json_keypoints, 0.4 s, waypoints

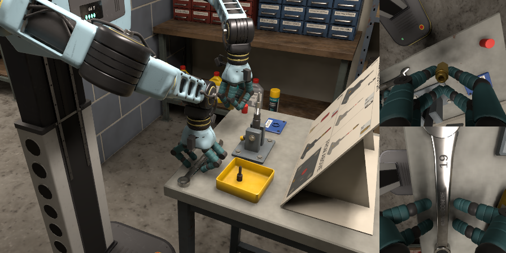R 366 14 -7, 0 0 -100, 100 -1 0, 29, tips 19 -23 109, 19 23 109, -19 22 109, -19 -23 109. L 386 233 85, 0 -1 -100, 47 88 0, 12, tips 18 14 130, 19 -15 131, -19 -4 127, -19 6 127. Base. Camera 682 -688 575, -38 77 -51, 90 43 -1
{"right": {"points": [365.7, 13.6, 112.7, 341.5, 14.0, -7.4, 390.3, 13.4, -7.3], "thumb": [18.6, -22.5, 108.6], "index": [18.6, 22.5, 108.9], "middle": [-18.6, 22.2, 108.9], "ring": [-18.6, -22.6, 108.8]}, "left": {"points": [385.6, 233.6, 205.3, 393.7, 247.4, 85.3, 378.6, 218.7, 85.4], "thumb": [18.0, 13.6, 129.6], "index": [18.6, -15.0, 130.8], "middle": [-18.6, -4.0, 126.9], "ring": [-18.6, 6.3, 127.2]}, "base": [0.0, 0.0, 0.000]}

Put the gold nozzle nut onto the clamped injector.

{"right": {"points": [365.4, 13.0, 111.2, 340.7, 13.5, -8.8, 390.1, 12.9, -8.8], "thumb": [18.6, -23.3, 108.5], "index": [18.6, 23.4, 108.9], "middle": [-18.6, 23.0, 108.7], "ring": [-18.6, -22.5, 108.9]}, "left": {"points": [419.8, 209.3, 311.2, 422.7, 219.0, 191.2, 417.1, 199.8, 191.2], "thumb": [18.1, -4.4, 121.6], "index": [18.6, 14.0, 114.8], "middle": [-18.6, 13.6, 116.5], "ring": [-18.6, -11.6, 116.8]}, "base": [0.1, -0.1, 0.000]}
